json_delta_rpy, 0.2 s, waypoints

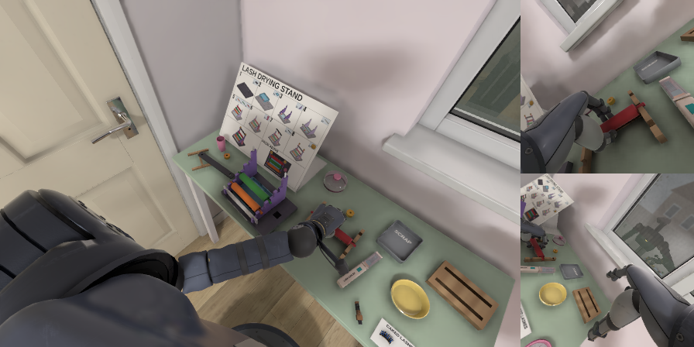R 378 -329 228, 32 12 -94, 88 32 34, 96, tips 15 -12 123, 24 105 125, 7 107 126, -10 40 65, -21 39 60. L 511 35 23, 34 -7 -94, -92 20 -35, 19, tips 15 -29 124, 23 -63 125, 6 -63 125, -10 -40 59, -21 -40 54. Base. Head 33 51. Camera 114 41 703, 52 34 -78, 54 -84 0

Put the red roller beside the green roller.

{"right": {"position": {"x": 0.4, "y": 0.1, "z": 0.2}, "rotation": {"roll": 0.0, "pitch": 0.0, "yaw": 0.8}, "thumb": {"thumb_x": -0.9, "thumb_y": 0.5, "thumb_z": -0.3}, "index": {"index_x": 0.1, "index_y": 0.0, "index_z": 0.1}, "middle": {"middle_x": 0.0, "middle_y": 0.2, "middle_z": 0.0}, "ring": {"ring_x": 0.0, "ring_y": 0.1, "ring_z": -0.1}, "little": {"little_x": 0.6, "little_y": -0.1, "little_z": -0.5}}, "left": {"position": {"x": -10.9, "y": 16.8, "z": 40.0}, "rotation": {"roll": -0.1, "pitch": 0.6, "yaw": 0.0}, "grip": 0.05, "thumb": {"thumb_x": 1.2, "thumb_y": -12.4, "thumb_z": -3.9}, "index": {"index_x": -1.0, "index_y": 6.9, "index_z": -2.1}, "middle": {"middle_x": -0.4, "middle_y": 4.9, "middle_z": -2.0}, "ring": {"ring_x": 0.0, "ring_y": -1.1, "ring_z": -2.1}, "little": {"little_x": 0.0, "little_y": -1.1, "little_z": -2.3}}, "head": {"pan": -0.2, "tilt": 0.0}}
